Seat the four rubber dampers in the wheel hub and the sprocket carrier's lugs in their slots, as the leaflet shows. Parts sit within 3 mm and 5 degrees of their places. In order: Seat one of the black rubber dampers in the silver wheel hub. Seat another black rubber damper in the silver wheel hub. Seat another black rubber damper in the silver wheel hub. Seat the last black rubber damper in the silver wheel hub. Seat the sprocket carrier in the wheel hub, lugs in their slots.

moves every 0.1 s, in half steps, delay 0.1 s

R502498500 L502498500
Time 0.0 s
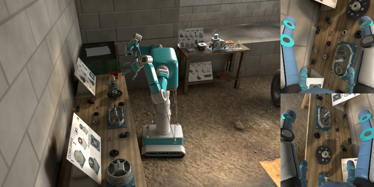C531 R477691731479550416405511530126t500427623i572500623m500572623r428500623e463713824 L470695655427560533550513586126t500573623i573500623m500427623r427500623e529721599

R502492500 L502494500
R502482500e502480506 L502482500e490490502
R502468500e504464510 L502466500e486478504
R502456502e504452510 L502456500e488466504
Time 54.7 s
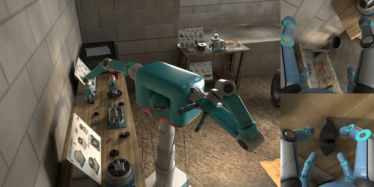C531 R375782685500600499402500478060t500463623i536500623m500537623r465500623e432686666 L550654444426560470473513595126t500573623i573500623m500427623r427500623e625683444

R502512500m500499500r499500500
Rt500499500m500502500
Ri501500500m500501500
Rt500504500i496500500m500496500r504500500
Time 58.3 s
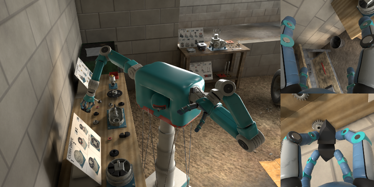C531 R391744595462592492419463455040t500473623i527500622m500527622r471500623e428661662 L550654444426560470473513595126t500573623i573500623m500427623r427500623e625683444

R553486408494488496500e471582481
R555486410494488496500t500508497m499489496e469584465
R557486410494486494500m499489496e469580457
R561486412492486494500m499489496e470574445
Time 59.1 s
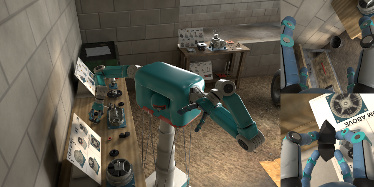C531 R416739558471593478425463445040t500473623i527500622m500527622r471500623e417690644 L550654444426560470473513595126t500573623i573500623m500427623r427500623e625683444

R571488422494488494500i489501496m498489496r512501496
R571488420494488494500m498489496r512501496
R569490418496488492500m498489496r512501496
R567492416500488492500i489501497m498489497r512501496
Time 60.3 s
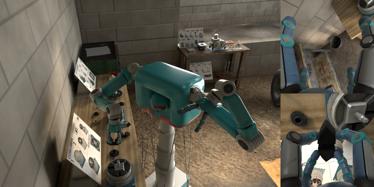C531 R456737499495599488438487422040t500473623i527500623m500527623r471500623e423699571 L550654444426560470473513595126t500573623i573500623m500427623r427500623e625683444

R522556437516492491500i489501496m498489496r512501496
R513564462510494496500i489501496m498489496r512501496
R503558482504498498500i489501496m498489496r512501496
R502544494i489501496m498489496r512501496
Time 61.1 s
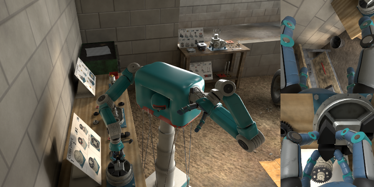C531 R461754486500600500442500418040t500473623i527500623m500527622r471500623e437702556 L550654444426560470473513595126t500573623i573500623m500427623r427500623e625683444

Ri489501496m498489496r512501496
Ri489501496m498489496r512501496
R502496502i489501496m498489496r512501496
Ri489501496m498489496r512501496
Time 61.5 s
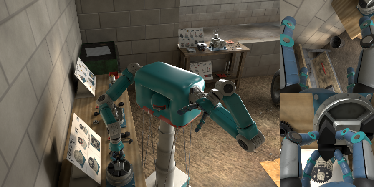C531 R461754486500600500442500418040t500473623i527500623m500527622r471500623e437702556 L550654444426560470473513595126t500573623i573500623m500427623r427500623e625683444

Ri489501496m498489496r512501496
R502498502i489501496m497489496r512501496
Ri489501496m497489496r512501496
Ri489501496m497489496r513501496
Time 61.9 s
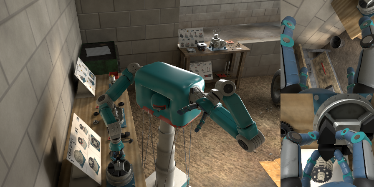C531 R461754486500600500442500418040t500473623i527500623m500527622r471500623e437703556 L550654444426560470473513595126t500573623i573500623m500427623r427500623e625683444

R500502502502500500500i489501496m497489496r513501496
R502514504i489501496m497489496r513501496
R502520504i489501496m497489496r512501496
R502516502i489501496m497489496r512501496
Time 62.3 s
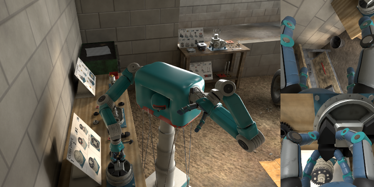C531 R461757487500600501442501418040t500473623i527500623m500527622r471500623e437703556 L550654444426560470473513595126t500573623i573500623m500427623r427500623e625683444

R502510502i490501496m497489496r512501496
R502508502i490501496m497489496r512501496
R500508502i490501497m497489496r513501496
R500508500i489501497m497489496r513501496
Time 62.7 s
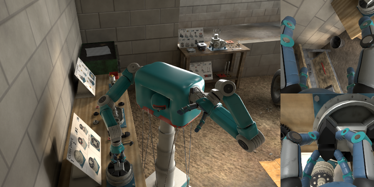C531 R461760487500600501442501418040t500473623i527500622m500527622r471500623e438705556 L550654444426560470473513595126t500573623i573500623m500427623r427500623e625683444

R500506500i489501497m497489496r513501496
Ri489501497m497489496r512501496
Ri489501496m497489496r512501496
Ri489501496m497489496r512501496
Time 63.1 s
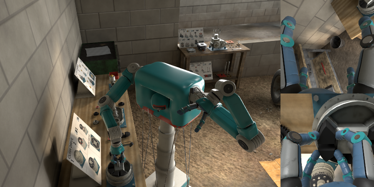C531 R461761487500600501442501418040t500473623i527500623m500527622r472500623e438706556 L550654444426560470473513595126t500573623i573500623m500427623r427500623e625683444

Ri489501496m497489496r512501496
R500498502t500504498i495501498m499494498r506501498
Rt500501500i500500501m500499500r501500500
Rt500499500i501500500m500501500r499500500
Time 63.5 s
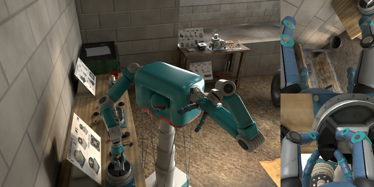C531 R461761487500600501442501418041t500473622i528500623m500527623r471500623e438706556 L550654444426560470473513595126t500573623i573500623m500427623r427500623e625683444

Rt500497500i502500500m500503500r498500500
Rt500497500i503500500m500503500r497500500
hold
Ri502500500m500502500
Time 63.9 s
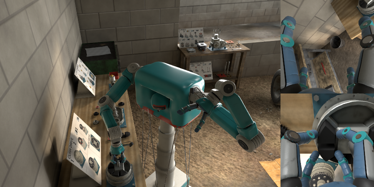C531 R461761487500600501442501418048t500469623i531500623m500530623r468500623e438706556 L550654444426560470473513595126t500573623i573500623m500427623r427500623e625683444

Rr501500500
R500492502r501500500
R498482504498500502500
R496480510t500499500
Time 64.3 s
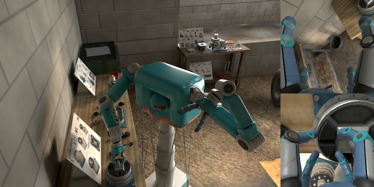C531 R461760487500600500442500418049t500469623i532500623m500532623r468500623e438705556 L550654444426560470473513595126t500573623i573500623m500427623r427500623e625683444

R495488522i501500500m500501500r499500500
R497502526t500499500
R499514518t500499500
R500518508
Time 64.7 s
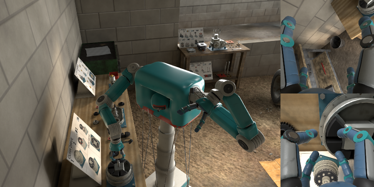C531 R460760491499600499442499418051t500468623i533500623m500532623r467500623e435706560 L550654444426560470473513595126t500573623i573500623m500427623r427500623e625683444

R500514502
R502508500
hold
hold
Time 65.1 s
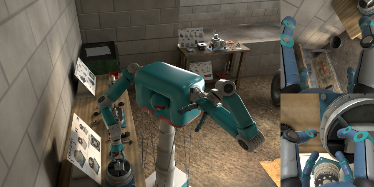C531 R460762491500600499442499418052t500467623i532500623m500533623r467500623e435707561 L550654444426560470473513595126t500573623i573500623m500427623r427500623e625683444

Ri501500501m500501501
hold
R500494506500502500500i502500501
R500476514494506502500
R501464528484512505500t500494500i507500500m500506500r495500500
R502470548472520507500i505500500m500505500e458512565
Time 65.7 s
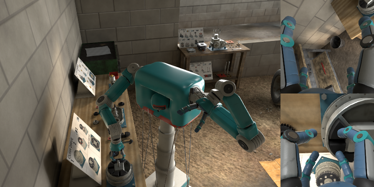C531 R460759493498600495440495420053t500467623i534500624m500534623r467500623e432708565 L550654444426560470473513595126t500573623i573500623m500427623r427500623e625683444

R500484564464528507500t500496500r495500500
R500494572462532505500
R500500574466536499500
R499506576474542493500
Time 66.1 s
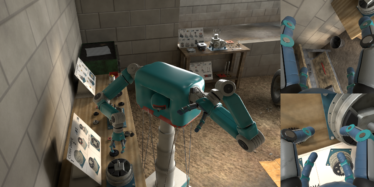C531 R459756505492596473427476436062t500462623i538500623m500538623r462500623e425713581 L550654444426560470473513595126t500573623i573500623m500427623r427500623e625683444

R497514580482546491500
R497522580492548486500
R501528584497550484500
R505530588501550482500
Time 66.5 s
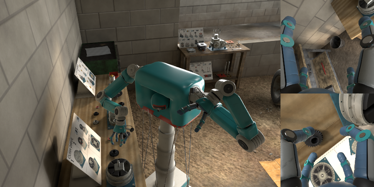C531 R458760524488592463406477473063t500462623i538500623m500538623r462500623e427724606 L550654444426560470473513595126t500573623i573500623m500427623r427500623e625683444

R509526590507548482500e523524577
R511522592513546480500e520516567
R511514594519544479500e520512561
R513508594525542481500e520508555
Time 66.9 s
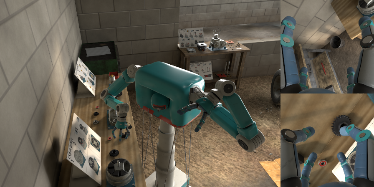C531 R460765541489595472401490504063t500462623i538500623m500538623r462500623e430728619 L550654444426560470473513595126t500573623i573500623m500427623r427500623e625683444

R513506588525538483500e520504547
R513504578524534485500
R510502564522530489500
R506502546518522493500
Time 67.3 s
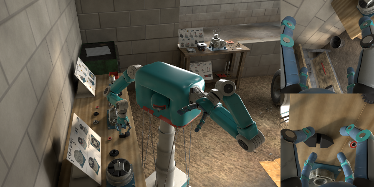C531 R462767561497600492405500533063t500462623i538500623m500538623r462500623e435729631 L550654444426560470473513595126t500573623i573500623m500427623r427500623e625683444

R503500530510514496500
R502498514
R502498504502500500500
hold
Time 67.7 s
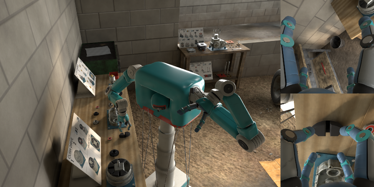C531 R463768568500600500410500543063t500462623i538500623m500538623r462500623e436729634 L550654444426560470473513595126t500573623i573500623m500427623r427500623e625683444

hold
hold
R498522498498500500500
R498544494
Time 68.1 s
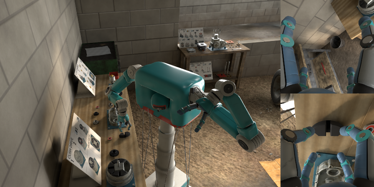C531 R463768568500600501410500543063t500462623i538500623m500538623r462500623e436729634 L550654444426560470473513595126t500573623i573500623m500427623r427500623e625683444

R498552496
R498548498i499500500m500499500
R500538500t500504500i493500499m500493499r506500500
R502524502t500502500i498500500m500498500r502500500
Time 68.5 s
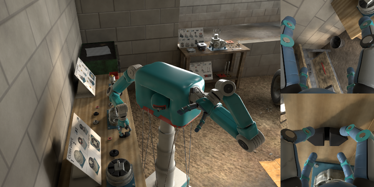C531 R462780567500600500410500543062t500462623i538500623m500538623r462500623e440731636 L550654444426560470473513595126t500573623i573500623m500427623r427500623e625683444

R500510500t500504499i494500499m500494499r505500499
R500502500t500499500i502500500m500502500r499500500
Rm500502500
Rt500503500i496500500m500496500r503500500
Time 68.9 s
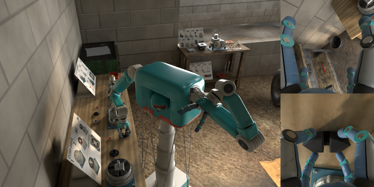C531 R463782567500600500410500543057t500464623i535500623m500535623r465500623e440732637 L550654444426560470473513595126t500573623i573500623m500427623r427500623e625683444

R500496500500502500500t500510500i495500500m500495500r504500500
Rt500507500r505500500
Rt500504500i495500500m500496500r504500500
Rt500499500i495500500m500495500r504500500
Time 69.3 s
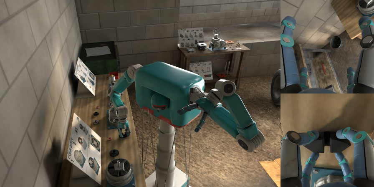C531 R463782567500600500410500544046t500471623i529500623m500530623r469500623e440732637 L550654444426560470473513595126t500573623i573500623m500427623r427500623e625683444

Rt500501500i499500500m500498500r502500500
Rt500505498i494500498m500494498r506500498
Rt500509497i489500496m500489496r511500496
Rt500510497i487500495m500487495r513500496
hold
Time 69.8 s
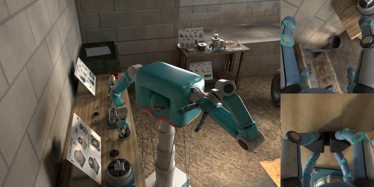C531 R463782567500600500410500544042t500472622i528500623m500528623r471500622e440732637 L550654444426560470473513595126t500573623i573500623m500427623r427500623e625683444

R502498502t500508498
hold
Rm500489497
R500494500
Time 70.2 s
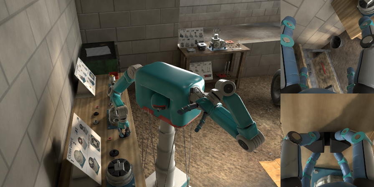C531 R463782567500600500410500544041t500473623i527500622m500528622r471500622e441732637 L550654444426560470473513595126t500573623i573500623m500427623r427500623e625683444

R500476494498498500500e488492492
R499456484494494502500
R499444464490484504500
R498438444484476507500
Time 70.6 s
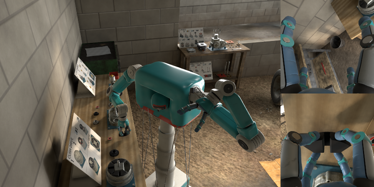C531 R463776565499600497409500541041t500473623i527500622m500528622r471500622e438731635 L550654444426560470473513595126t500573623i573500623m500427623r427500623e625683444

R496440426478468511500
R495448414476464513500
R499456410476462515500
R499458408477460517500e474484427
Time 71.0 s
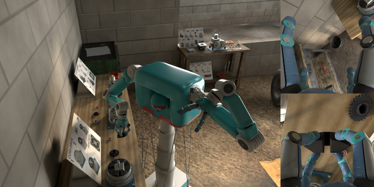C531 R462764547494598480401497517041t500473623i527500622m500528622r471500622e433730623 L550654444426560470473513595126t500573623i573500623m500427623r427500623e625683444

R503458408481458519500
R507456408485456519500
R517454411489452516500
R525452413495450516500
